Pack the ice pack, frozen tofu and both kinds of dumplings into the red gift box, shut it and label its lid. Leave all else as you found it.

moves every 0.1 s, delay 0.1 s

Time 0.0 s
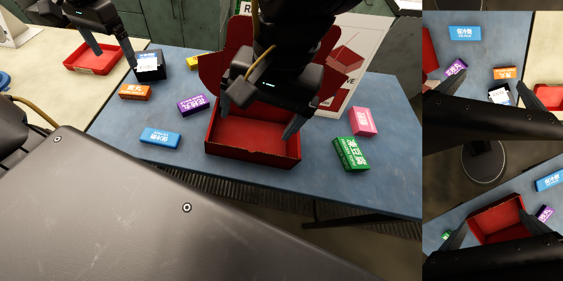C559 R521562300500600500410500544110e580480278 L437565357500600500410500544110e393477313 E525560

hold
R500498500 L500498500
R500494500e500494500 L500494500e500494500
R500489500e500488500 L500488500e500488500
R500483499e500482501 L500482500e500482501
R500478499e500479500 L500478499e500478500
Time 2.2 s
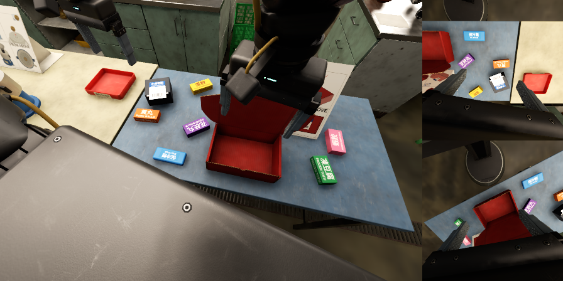C559 R521560300500600500410500544110e579478277 L437563357500600500410500544110e393475312 E525560

R500478500e500478500 L501478500e500478500
R500481500e500480502 L501481500e499480502
R500487500e500484504 L500487500e499483504
R500494500 L500494500
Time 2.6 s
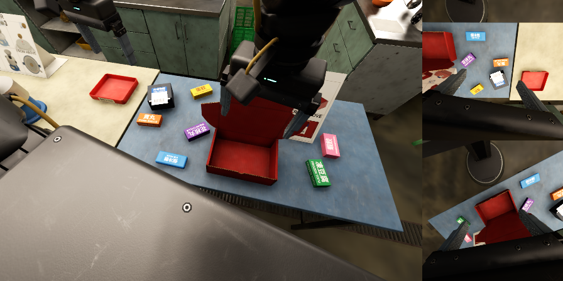C559 R521561300500600500410500544110e580479278 L437564357500600500410500544110e393476313 E525560

L500498500
hold
hold
hold
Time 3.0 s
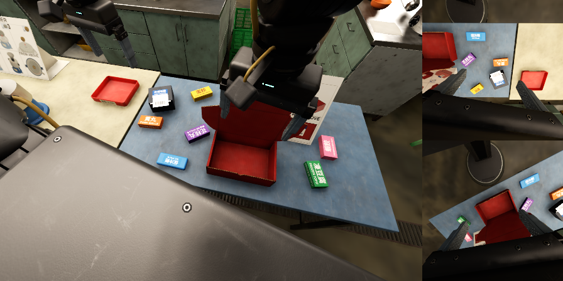C559 R521562300500600500410500544110e579480278 L437565357500600500410500544110e393477313 E525560

hold
B500500498
B497500489
B493500473
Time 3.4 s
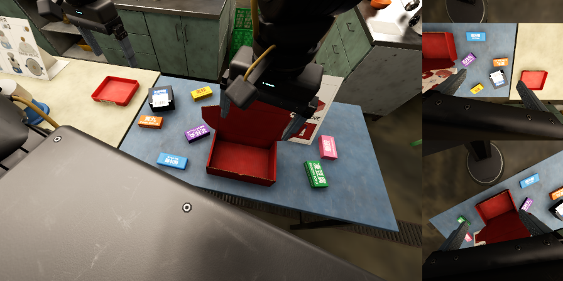C559 R521562300500600500410500544110e580480277 L437565357500600500410500544110e394477314 E525560

R502499499 L501499499 B489500456
L503498498 B486501443
R503499497 B483501433
B482501430
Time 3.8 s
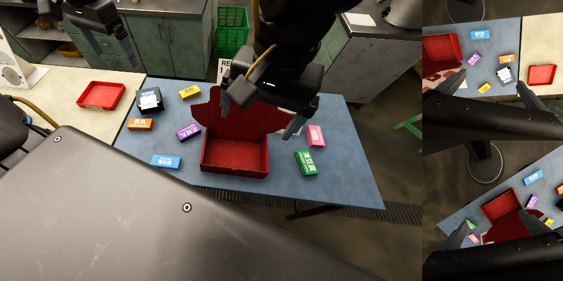C559 R521562300500600500410500544110e581480275 L437565357500600500410500544110e396477315 E525560

B482501431
B483501435
B485501443
B489500457
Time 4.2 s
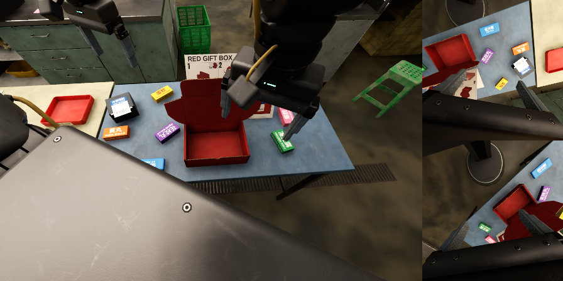C559 R521562300500600500410500544110e580480276 L437565357500600500410500544110e395477315 E525560

R500500501 B493500472
L499501501 B498500488
R498500502 L498501501 B509500498
B525500502
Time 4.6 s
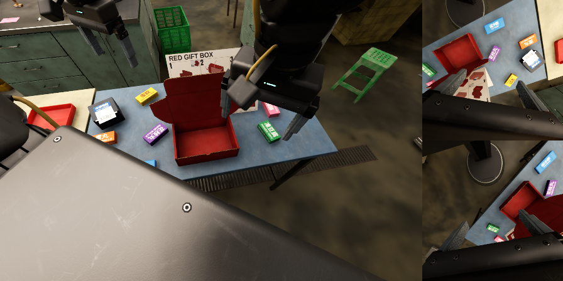C559 R521562300500600500410500544110e580480280 L437565357500600500410500544110e394477315 E525560

L500501503 B540500501
B551500501
B555500501
B553500500
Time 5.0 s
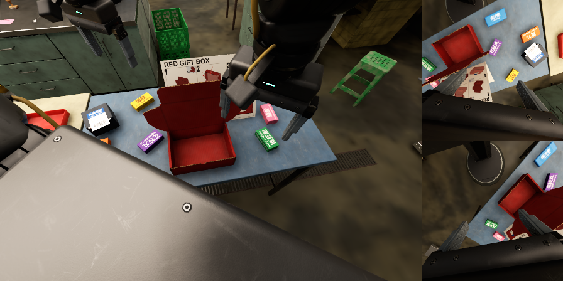C559 R521562300500600500410500544110e581480281 L437565357500600500410500544110e395477316 E525560

B544500500
B531500500
B514500501
B503500506
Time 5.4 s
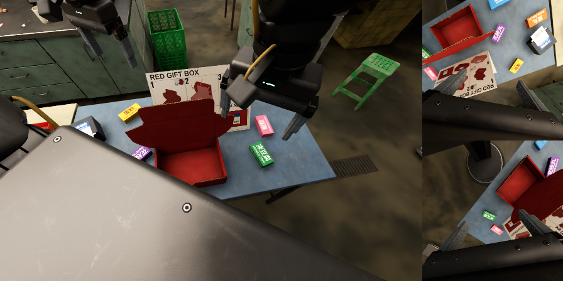C559 R521562299500600499410500544110e579480277 L437565357500600499410500544110e393477312 E525560

B499500517
B500500531
B500500544
R499501503 L498502503 B500500555
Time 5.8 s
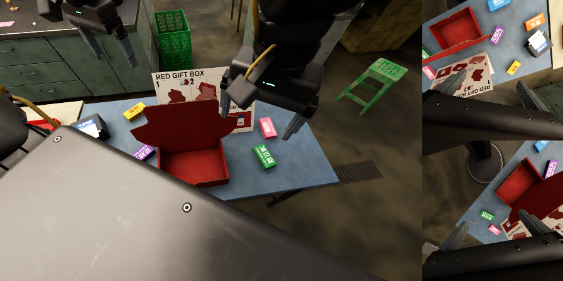C559 R521561300500600500410500544110e578480281 L437565357500600500410500544110e391477312 E525560

L498501501 B500500565
B500500571
R498499498 B500500576
L499499498 B500500578
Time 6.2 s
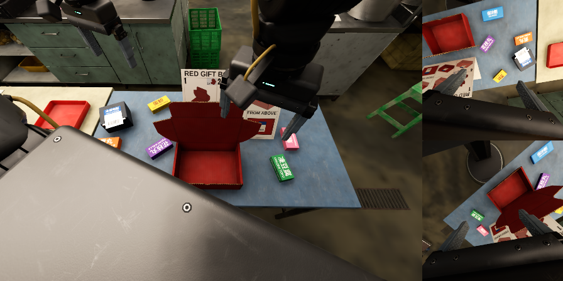C559 R521562300500600500410500544110e578480280 L436565357500600500410500544110e390477310 E525560

B500500577
B500500575
B500500570
B500500560
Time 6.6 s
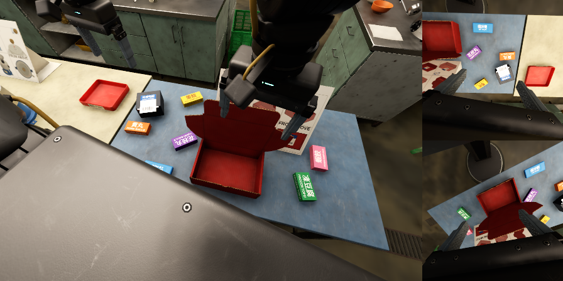C559 R521562300500600500410500544110e579480278 L436565357500600500410500544110e393477313 E525560

B500500550
L502499499 B500500539
R503500499 L503499500 B500500526
B500500512
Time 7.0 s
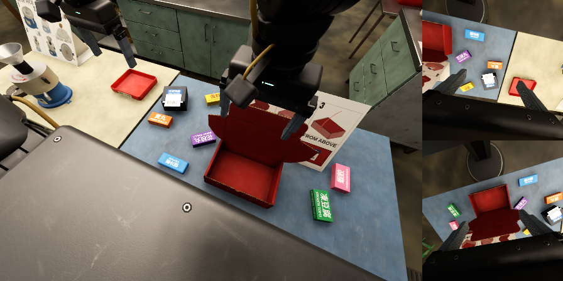C559 R521562300500600500410500544110e580480278 L436565357500600500410500544110e393477313 E525560

L503500501
hold
hold
hold
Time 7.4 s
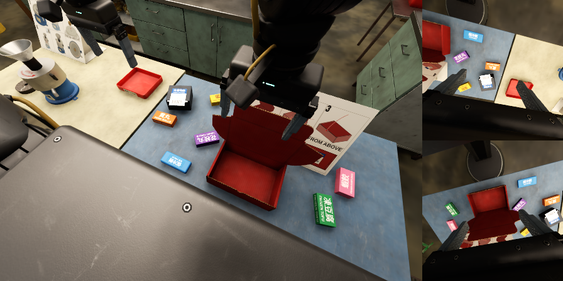C559 R521562300500600500410500544110e579480278 L437565357500600500410500544110e393477313 E525560

hold
E495499
E474496
E444492
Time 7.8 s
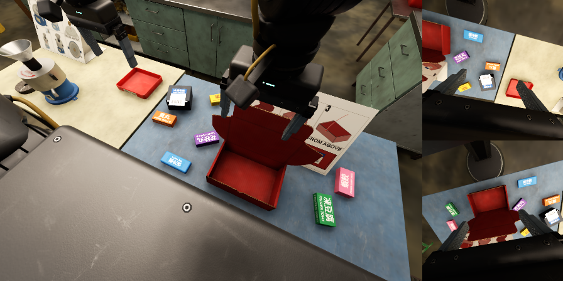C559 R520562300500600500410500543110e579480279 L436565356500600500410500543110e393477312 E525560

E418488
E410487
E424489
hold
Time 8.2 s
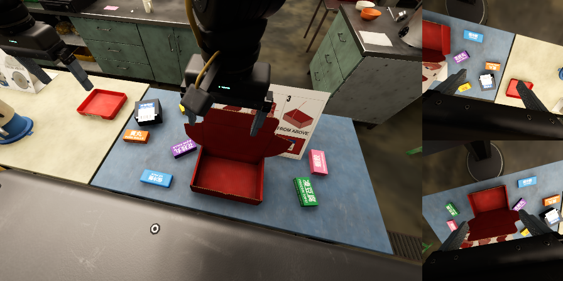C556 R499562302500600500401500513110e562480301 L401566329500600500401500513110e374478274 E507557

hold
hold
hold
hold
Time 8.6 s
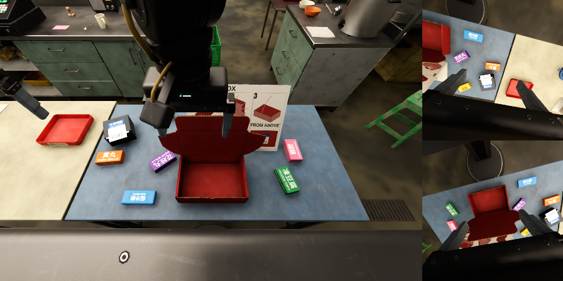C555 R492563302500600500400500501110e554481307 L391566317500600500400500501110e370478259 E500556

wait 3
L499500500500501500500
L498501499500502500500
L495501498501503500500
L493502496501505499500
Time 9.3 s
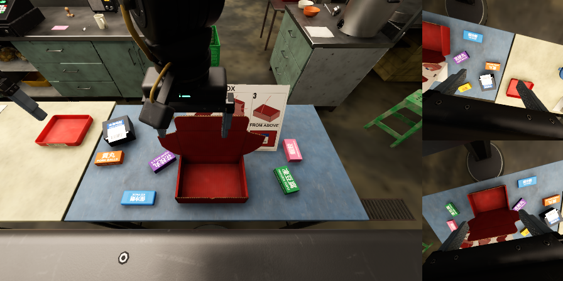C555 R491563301500600500400500501110e554481307 L390566317500600500400500503110e370479258 E500556

L490504495502507499500
L488505494502509499500e492505489
L487506493502511499500e492505487
L486508492502513499500e491507485
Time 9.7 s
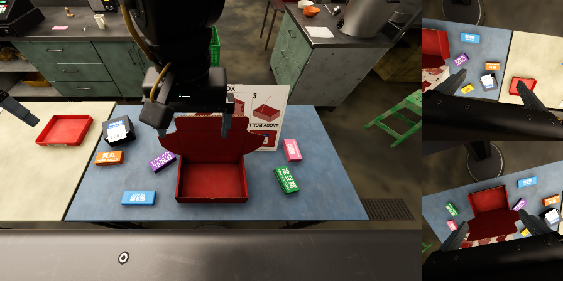C555 R491563302500600500400500501110e554481308 L385569314502600503402502518110e366481254 E500556

L486510492503514498500e488511484
L485512490503516498500e487513483
L484514489504518498500e486515482
L484516488504520499500
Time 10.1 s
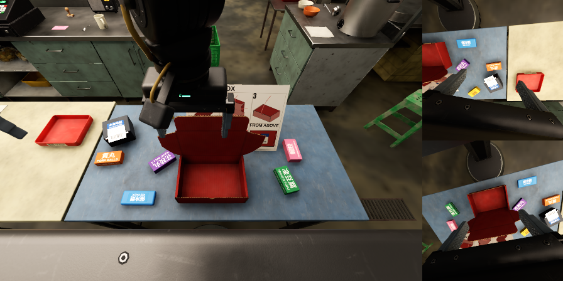C555 R491563302500600500400500501110e554481307 L379573311506600506407503537110e361486247 E500556

L486518488504522499500
L488521488505524499500
L490523488505525498500
L492526488506527498500
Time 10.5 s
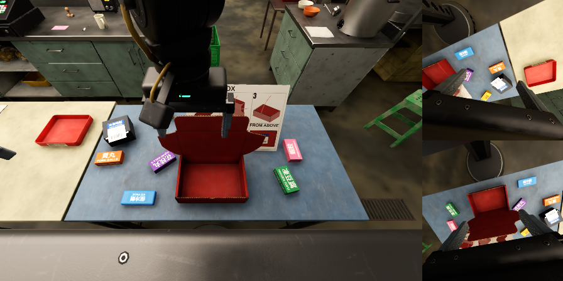C555 R491563302500600500400500501110e554481307 L374581306511599510424502565110e354495239 E500556

L495528489506529499500
L499530489507531499500
L503532490507532499500e487529490
L507533492508534499500e485535491
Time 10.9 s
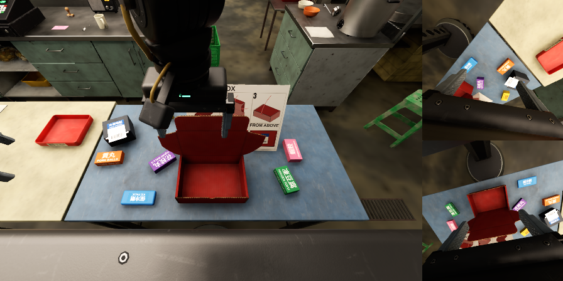C555 R491562302500600500400500501110e554481308 L374595302520597514463495593110e348506234 E500556

L511533493509536499500e487535496
L514534494510538499500e488535497
L518535495511539500500e489535500
L521533497512539500500e491535504
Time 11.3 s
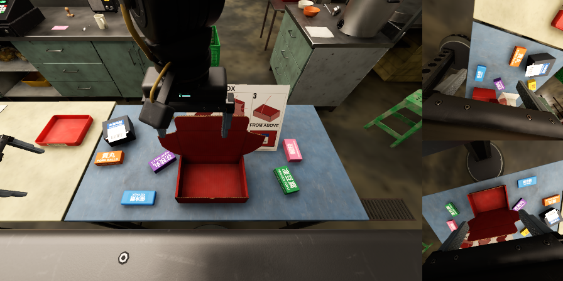C555 R492562302500600500400500501110e554481307 L378607300527595514507483598110e343521233 E500556

L525531499512540500500e491535507
L527530500513542500500e493535511
L529528500514542501500e494533512
L530527500515543501500e495530514
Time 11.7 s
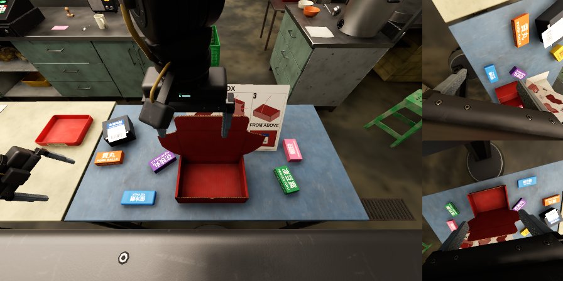C555 R491562302500600500400500501110e554481307 L389619299536593513558467575110e340535237 E500556

L531524500515543502500e497528519
L531522501516543502500e497525521
L530520501516542502500e500521521
L529518500516541502500
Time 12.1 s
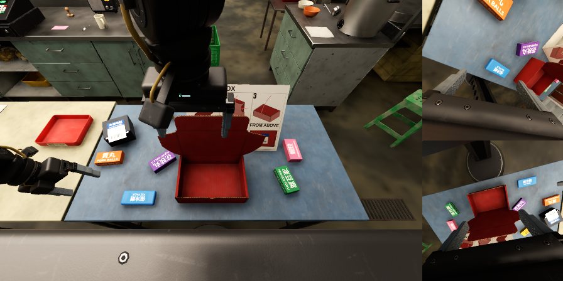C555 R491563302500600500400500501110e554481307 L401629299541591510588458521110e340545245 E500556

L527516499515541502500
Re499500500 L525513500515540503500e503515524
L523512500515539503500e502511525
L522510500516539503500e504508525
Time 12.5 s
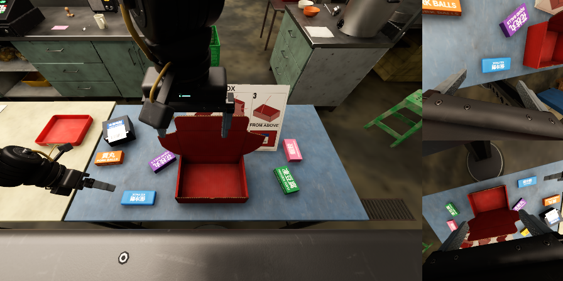C555 R491563302500600500400500501110e554481307 L411634299542590506585463463110e341551254 E500556

L519510498514537503500e504506524
L516508498513535503500e505503524
L513507498512532503500
L511506498511530503500
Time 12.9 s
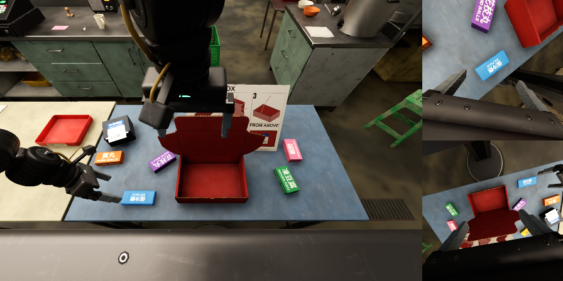C555 R491563301500600500400500501110e554481307 L418638299541591503557477421110e343553264 E500556

L509505498510528503500e505502518
L508504499509526503500e504498518
L506503499508523503500e505497517
L505503498507520502500e505496514
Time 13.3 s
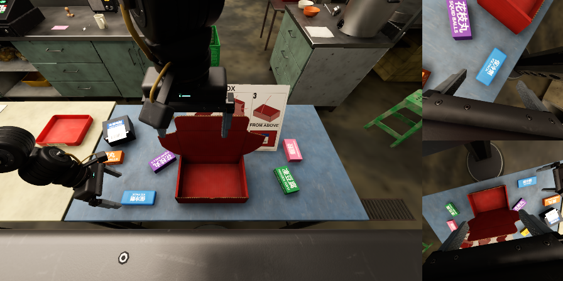C555 R491563302500600500400500501110e554481307 L421640298537593500525490404110e345553271 E500556

L503503498506517502500e504497511
L502502499505515502500
L501502499504512502500
L501501500503509501500
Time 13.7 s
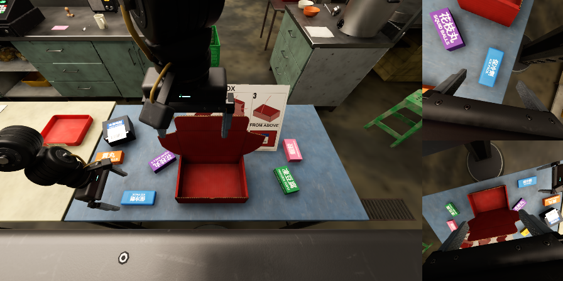C555 R491563301500600500400500501110e554481307 L422641298535594500504498400110e346552274 E500556

L501500500502506501500e500497504
L500500500
hold
hold
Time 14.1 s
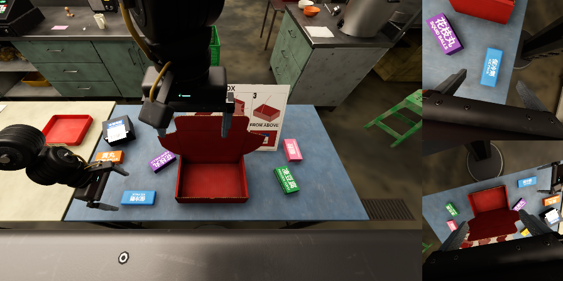C555 R491562302500600500400500501110e554481307 L422641297534594499498500400110e346552276 E500556

hold
R506506500501506500500 L501507500500500500495
R515513501502513500497 L503516500500500500481
R529525503503525500500 L505529499
R541535505504535499500 L508536499500500500481
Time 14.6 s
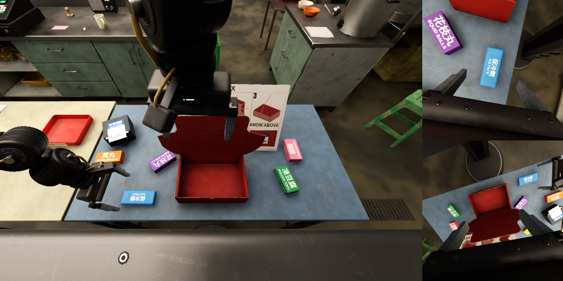C555 R497567302500600502402500519107e558483311 L423647298534594499498500400091e348555278 E500556

R550543505504543498497 L507533500
R553546505505546497494e521522518 L504523500
R554547504505548496500e517518514 L501512500
R554546502504548495500e515514510
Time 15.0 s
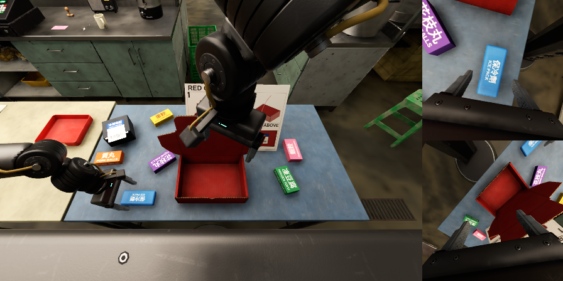C555 R517586304507600507431500572101e566492317 L425657297534594499498500400086e350561281 E500556

R554546502502548496500e521520513
R553545502501547498495e529530516
R549543502500544499500e527519509
R544538502500539500500e518501498
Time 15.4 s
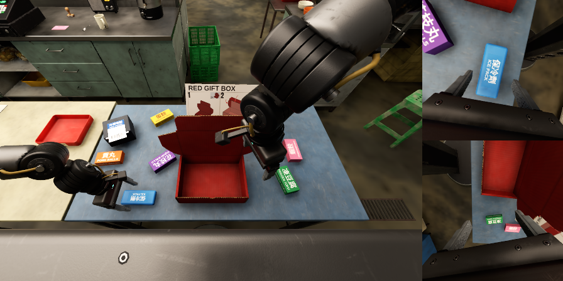C555 R536602304514599502482500598096e576501323 L425658297534594499498500400086e350561281 E500556

R542537502501538500497e521504499
R544539500501542500500e539526505
R547545501501545501497e564555508
R549549504502547504500e585571498
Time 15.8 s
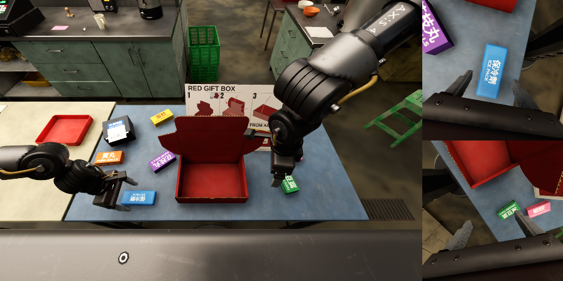C555 R557620305512599494545500589090e592511324 L425658297534594500498500400086e351561281 E500556

R547551505506545508500e597582480 L503499501
R543551505512545511500e595579461
R537550506516542510496e581572450
R531548507517537508500e560563450
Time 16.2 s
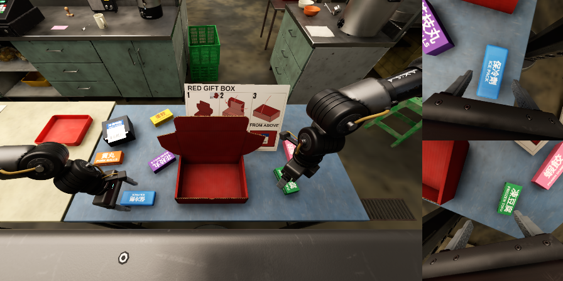C556 R571639306499600501586501552086e627542310 L424657297534594499498500400086e349560281 E500556

R524543508513527504500e538550460
R513535507508514502500e520534477
R503519507e506515492
R499509503e500508498
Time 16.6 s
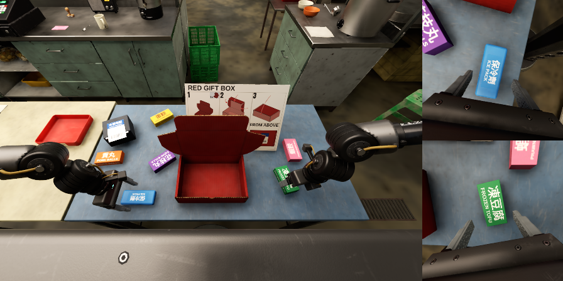C555 R579654309496599516597500523086e637556300 L425657297534594499498500400086e349561281 E500556

hold
R499500500
hold
hold
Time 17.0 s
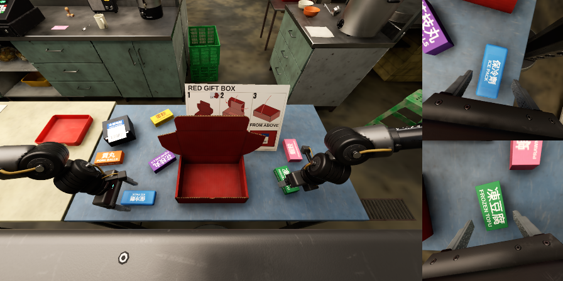C555 R579656309496598517597500523086e637557300 L425657297534594499498500400086e350561281 E500556

R500504502 L501504500
R501509503 L502509500
R501514504 L503513500
R502516505 L504513500
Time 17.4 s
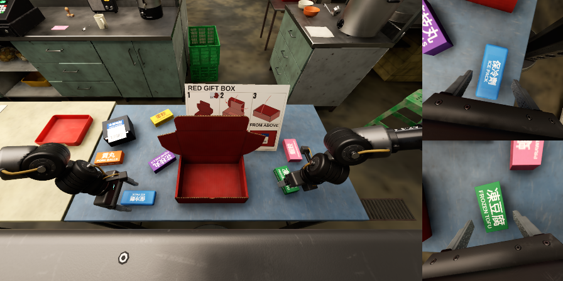C555 R580658310496598517597500523086e637559299 L425660297534594499498500400086e351563282 E500556

R501516505 L504513500
R502514505500499500500 L503511500e504506505
R501508503 L501507500e502501504
R501503501 L500503500
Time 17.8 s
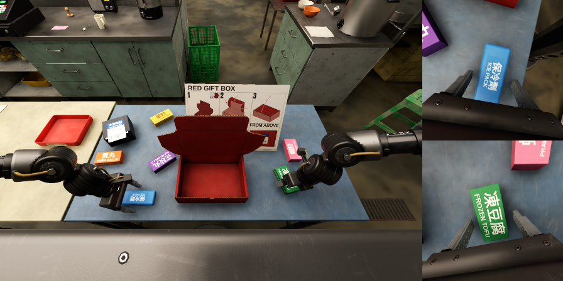C555 R580664312496599517597500524086e637563298 L427665297534594499498500400086e352565284 E500556

hold
R500500499500500500460 L500500500500499500460
R500500500500500500460
R500500500500500500460
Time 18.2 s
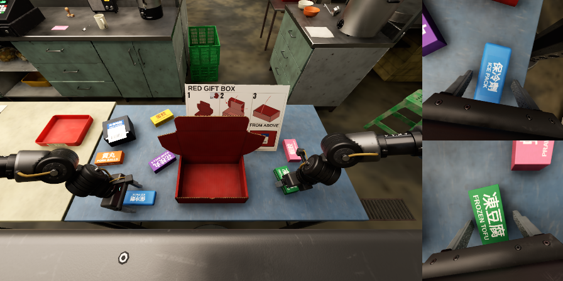C555 R580665312496599517597500524078e637563298 L426665297534594500499500400085e352565284 E500556

R500500500500500500467
hold
hold
hold
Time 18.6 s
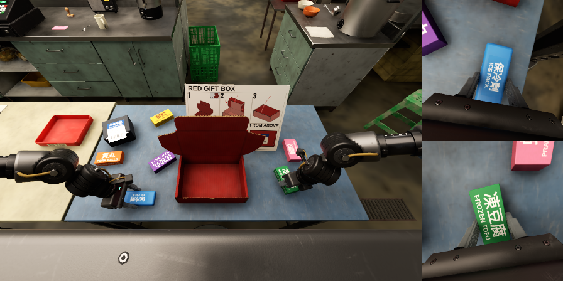C555 R580665312496599517597500524054e637563298 L426665297534594500499500400055e352565284 E500556

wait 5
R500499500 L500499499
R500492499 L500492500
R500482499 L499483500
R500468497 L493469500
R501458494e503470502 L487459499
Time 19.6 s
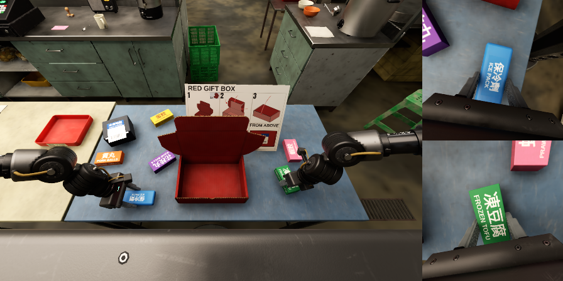C555 R580659311496599517597500524054e638559298 L426659297534594500499500400055e350562282 E500556

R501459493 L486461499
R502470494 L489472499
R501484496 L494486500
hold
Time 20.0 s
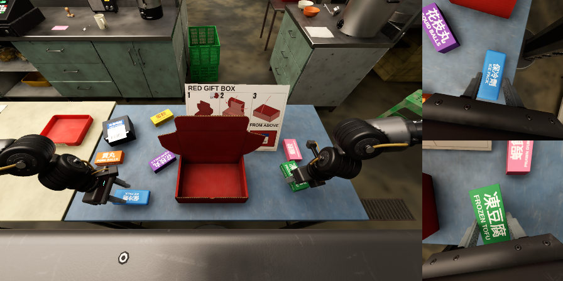C555 R581646309496598517597500524054e639550298 L421647297534594500499500400046e347555276 E500556

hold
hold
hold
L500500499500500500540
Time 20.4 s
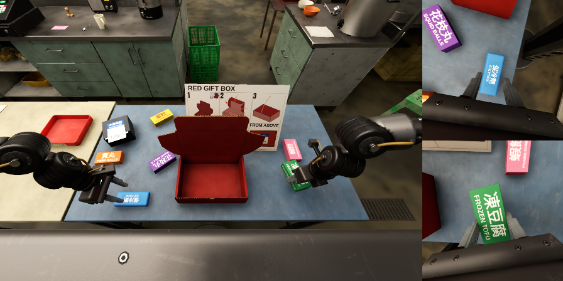C555 R581646309496599517597500524054e639550298 L421647297534594500499500400046e346554275 E500556

hold
hold
hold
hold
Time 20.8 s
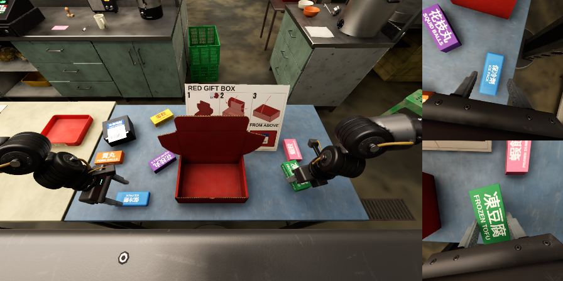C555 R581646309496599517597500524054e639550298 L421647297534594500499500400080e346554276 E500556

hold
L499501500
L499506500
L498514500
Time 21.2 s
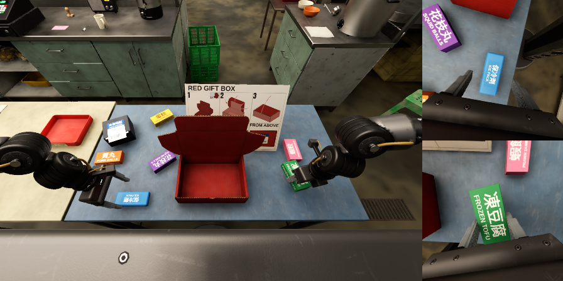C555 R581646309496599517597500524054e639550298 L421648297534594500499500400086e346555276 E500556

L496524499
L496529499
L498526499
L501520500
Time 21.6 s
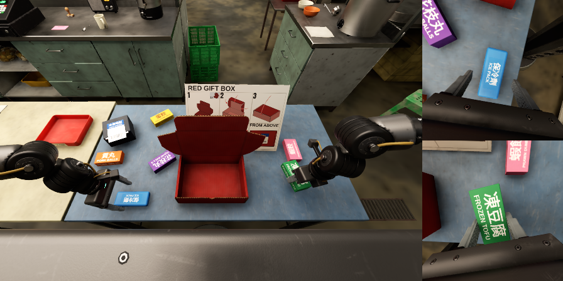C555 R581646309496599517597500524054e639550298 L420658297534594499499500400086e348560277 E500556

L503516500
L505514500
L504512500
L503510500
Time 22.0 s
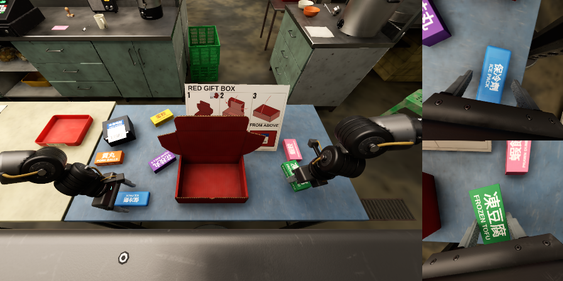C555 R581646309496599517597500524054e639550298 L421664297534594499499500400086e349563279 E500556

L502505500
hold
hold
L500500500500500500460
hold
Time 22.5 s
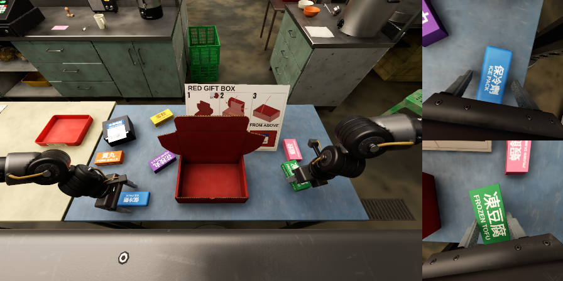C555 R581646309496599517597500524054e639550298 L422665297534594500499500400086e350564280 E500556

hold
hold
hold
hold
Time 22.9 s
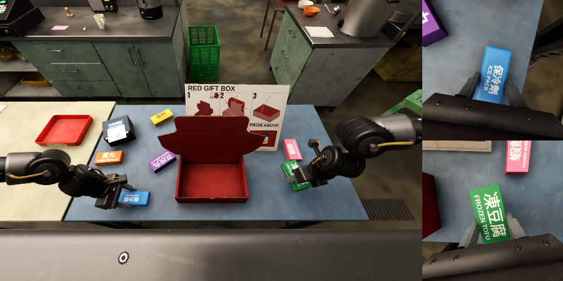C555 R581646309496599517597500524054e639550298 L422665297534594499499500400055e350564280 E500556

L500497499
L499489499
L497478500
L491465501
